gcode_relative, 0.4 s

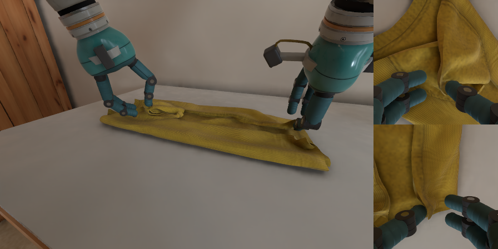R 507 -51 839, 48 -1 -88, 88 -1 48, 20, tips 0 -19 146, 12 18 147, -12 18 147. L 430 264 843, 41 -11 -90, 60 -72 36, 20, tips 0 19 145, 12 -18 146, -12 -18 146. Base. Head 24 26. Camera 181 37 948, 82 37 -44, 41 -91 0

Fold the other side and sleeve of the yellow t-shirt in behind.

T1 G91 G1 X-7.0 Y-0.2 Z12.3 A0.0 B0.0 C0.0 S27.7
T1 M100 (thumb) 0.0 -4.0 -0.1
T1 M100 (index) 0.0 3.4 0.1
T1 M100 (middle) 0.0 3.6 0.1
T2 G91 G1 X-6.1 Y1.3 Z12.6 A0.0 B0.0 C0.0 S28.3
T2 M100 (thumb) 0.0 3.6 0.1
T2 M100 (index) 0.0 -3.7 0.1
T2 M100 (middle) 0.0 -3.3 0.2
